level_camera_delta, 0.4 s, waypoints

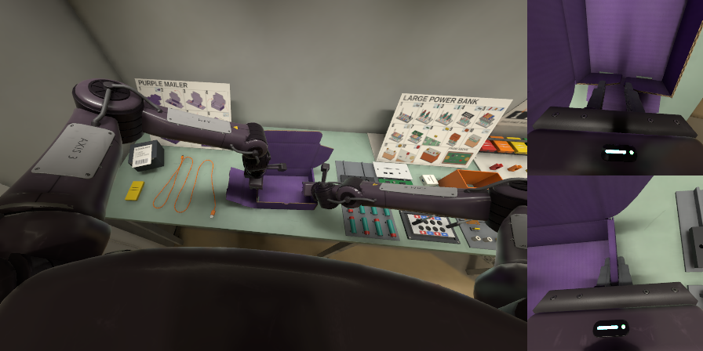R 207 670 364, 2 78 62, 100 0 -3, 9. L -23 627 355, 1 98 19, -7 19 -98, 33. Base. Head 6 58. Camera 696, 0 85 52, 100 0 0

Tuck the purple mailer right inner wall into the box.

R501515500499500500498 L498504501499500501509 B500500501 E500500
